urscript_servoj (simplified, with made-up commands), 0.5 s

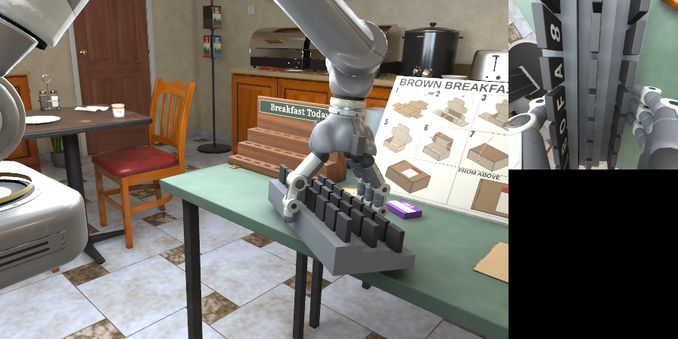R joints 11 34 -18 100 -4 62 -18, 544 -222 50, -7 5 -100, 83 -56 -9, 130, tips 0 -79 176, 30 74 178, 0 74 178, -30 74 178. Torso joints 654. Base. Camera -73 -571 340, 72 63 -29, 66 -75 1
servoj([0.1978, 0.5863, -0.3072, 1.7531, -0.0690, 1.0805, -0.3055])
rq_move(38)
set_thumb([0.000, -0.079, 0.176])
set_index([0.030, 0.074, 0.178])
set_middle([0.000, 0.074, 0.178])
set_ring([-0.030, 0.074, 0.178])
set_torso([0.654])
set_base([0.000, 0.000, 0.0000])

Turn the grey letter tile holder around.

servoj([0.1604, 0.5835, -0.3790, 1.7605, 0.0122, 1.0955, -0.0346])
rq_move(62)
set_thumb([0.000, -0.052, 0.179])
set_index([0.030, 0.057, 0.180])
set_middle([0.000, 0.057, 0.180])
set_ring([-0.030, 0.057, 0.180])
